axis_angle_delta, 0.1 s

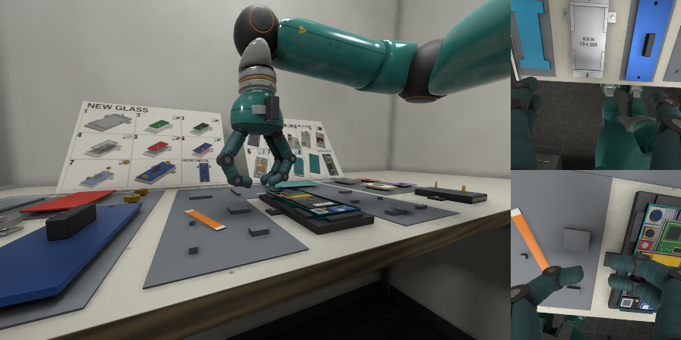R 435 -139 43, 0 -1 -100, 18 -98 1, 25, tips 0 -21 129, 12 21 130, -12 20 130. L 367 217 214, 0 0 -100, 0 -100 0, 126, tips 0 75 145, 12 -74 147, -12 -74 147. Base. Camera 178 -33 93, 93 -36 -8, -36 -93 0

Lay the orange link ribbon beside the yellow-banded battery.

right position: 1.2 5.2 -0.1; rotation: 0.00 0.00 1.00 8.0; gripper: 1.7; thumb: 0.0 0.1 0.0; index: 0.0 -0.1 0.0; middle: 0.0 -0.1 0.0
left position: 0.0 0.0 0.0; rotation: -0.89 -0.43 0.13 0.1
base: 0.0 0.0 0.0
